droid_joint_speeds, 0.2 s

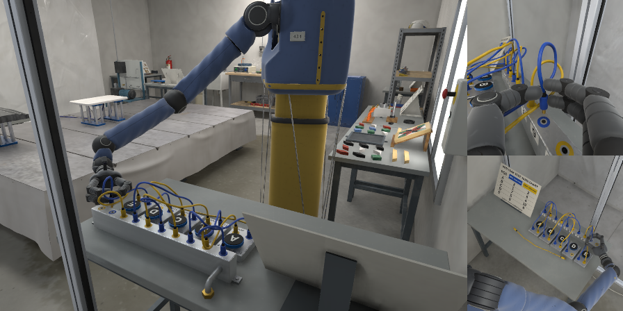R joints 12 45 -1 55 -48 43 107, 824 -652 140, 81 59 -5, 59 -81 -1, 3, tips 0 -16 159, 15 5 160, -15 14 160. Torso joints 924. Base. Camera 1641 -108 605, -93 -15 -34, -16 99 0

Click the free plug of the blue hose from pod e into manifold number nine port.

[0.00, 0.01, 0.00, 0.00, -0.02, -0.03, 0.03, 1.00, 0.000, 0.000, 0.000, 0.000, 0.000, 0.000, 0.000, 0.000, 0.000, 0.000, 0.000, 0.000, 0.00]
